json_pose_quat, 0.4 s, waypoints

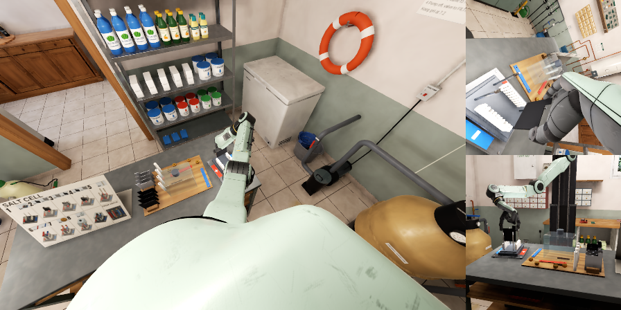R 576 -398 171, 41 -4 -91, 11 99 0, 51, tips 20 7 149, 19 102 150, 8 53 77, -14 51 69. Base. Camera 85 -49 940, 43 -39 -82, -67 -74 0
{"arm": {"position": [0.576, -0.398, 0.171], "rotation": [0.209, 0.052, 0.976, -0.009], "gripper": 0.051, "thumb": [0.020, 0.007, 0.149], "index": [0.019, 0.102, 0.150], "middle": [0.008, 0.053, 0.077], "ring": [-0.014, 0.051, 0.069]}, "base": [0.000, 0.000, 0.000]}

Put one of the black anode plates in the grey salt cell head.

{"arm": {"position": [0.574, -0.397, 0.160], "rotation": [0.209, 0.055, 0.976, -0.012], "gripper": 0.036, "thumb": [0.020, 0.015, 0.149], "index": [0.020, 0.095, 0.150], "middle": [0.008, 0.053, 0.078]}}
